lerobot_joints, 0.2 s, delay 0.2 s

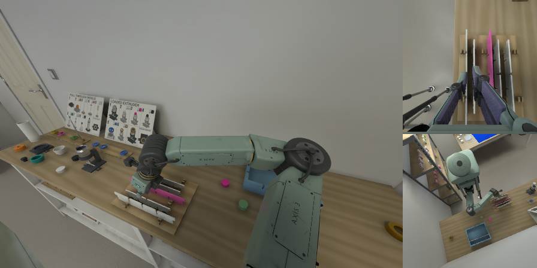R joints 15 104 -76 133 -81 67 26, 408 381 931, -5 44 -90, 99 11 0, 11. Torso joints 620. Base. Camera 235 42 1372, 75 40 -53, 47 -88 0
{"j1.pos": 14.9, "j2.pos": 104.0, "j3.pos": -75.5, "j4.pos": 132.9, "j5.pos": -81.3, "j6.pos": 66.8, "j7.pos": 26.0, "grip.pos": 9, "t1.pos": 620.3, "forward.pos": 0.0, "left.pos": 0.0, "turn_left.pos": 0.0}

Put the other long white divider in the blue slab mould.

{"j1.pos": 12.5, "j2.pos": 103.2, "j3.pos": -79.5, "j4.pos": 134.0, "j5.pos": -86.1, "j6.pos": 64.0, "j7.pos": 29.5, "grip.pos": 9, "t1.pos": 620.3, "forward.pos": -0.1, "left.pos": 0.1, "turn_left.pos": 0.0}
